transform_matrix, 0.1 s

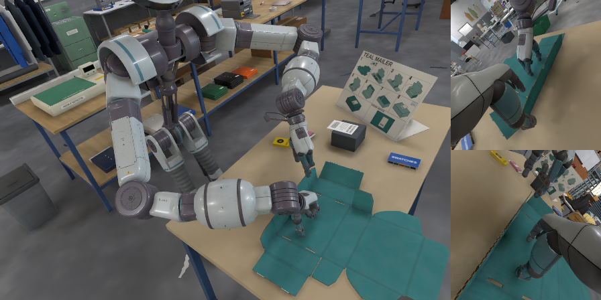R 715 -80 823, 17 1 -99, -7 100 0, 50, tips 21 9 153, 21 105 155, 8 54 93. L 597 87 905, 4 5 -100, -82 57 0, 48, tips 22 -11 153, 22 -105 155, 9 -54 93. Base. Camera 1049 -662 1673, -61 52 -60, 73 67 -17
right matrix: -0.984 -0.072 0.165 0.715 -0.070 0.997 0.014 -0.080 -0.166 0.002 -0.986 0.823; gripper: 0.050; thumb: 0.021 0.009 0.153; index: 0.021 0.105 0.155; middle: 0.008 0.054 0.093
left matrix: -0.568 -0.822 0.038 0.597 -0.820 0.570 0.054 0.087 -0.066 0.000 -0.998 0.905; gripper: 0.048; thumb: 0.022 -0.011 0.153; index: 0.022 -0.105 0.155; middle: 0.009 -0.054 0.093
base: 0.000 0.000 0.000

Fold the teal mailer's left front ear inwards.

right matrix: -0.985 -0.075 0.154 0.716 -0.074 0.997 0.017 -0.081 -0.155 0.005 -0.988 0.797; gripper: 0.035; thumb: 0.023 0.015 0.154; index: 0.022 0.108 0.155; middle: 0.009 0.054 0.093
left matrix: -0.583 -0.812 0.039 0.604 -0.810 0.584 0.054 0.086 -0.066 0.000 -0.998 0.905; gripper: 0.047; thumb: 0.021 -0.011 0.154
